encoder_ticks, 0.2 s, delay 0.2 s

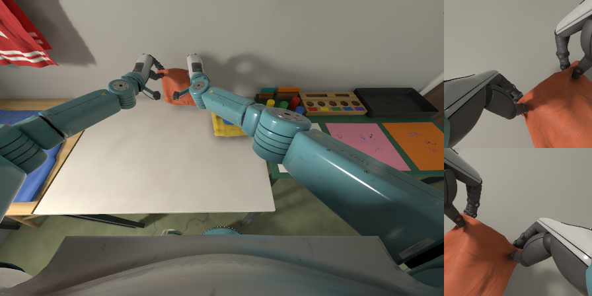R joints 76 -19 -80 26 -35 -35 113, 741 122 1001, 74 23 -63, 65 2 76, 3, tips 16 34 125, 22 51 126, 9 52 127. L joints 70 43 -76 75 -34 -22 117, 741 253 1001, 74 -21 -64, -65 0 -76, 3, tips 16 -33 125, 22 -51 126, 5 -51 127. Torso joints 305. Base. Head 0 57. Camera 139 0 1346, 54 0 -84, 0 -100 0
2911,1831,1139,2344,1650,1650,3331,3,16,34,125,22,51,126,9,52,127,2845,2536,1187,2896,1658,1801,3374,3,16,-33,125,22,-51,126,5,-51,127,305,0,0,2048,2048,2700

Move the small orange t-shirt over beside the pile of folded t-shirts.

2868,1854,1020,2394,1669,1587,3412,0,20,71,107,18,25,113,5,38,118,2731,2540,1250,2917,1524,1788,3445,0,20,-70,108,19,-28,114,5,-36,119,305,0,0,2048,2046,2700
